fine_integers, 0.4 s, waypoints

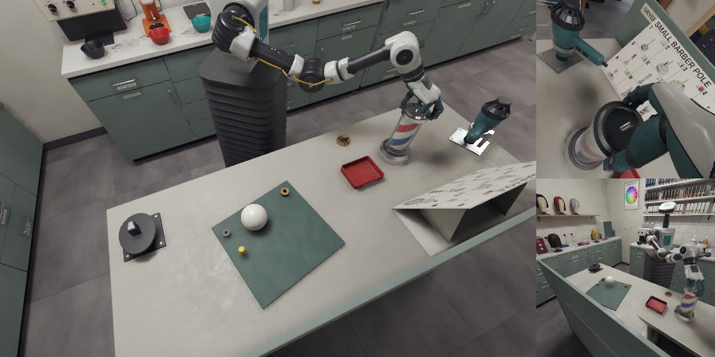R 699 -172 235, 5 9 -100, 97 -25 2, 84, tips 15 -3 125, 24 96 126, 6 96 125, -10 43 56, -22 42 51. Base. Camera 469 -988 841, -22 52 -82, 94 34 -4
69939,-17188,23498,-24524,-18950,-1404,8443,1524,-337,12469,2376,9605,12555,632,9608,12536,-1041,4317,5610,-2209,4170,5117,0,0,0

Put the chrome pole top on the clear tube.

69851,-17190,23502,-24524,-18952,-1407,9187,1627,-767,12442,2361,10061,12534,563,10054,12529,-1076,4271,5566,-2138,4080,5178,9,1,-1
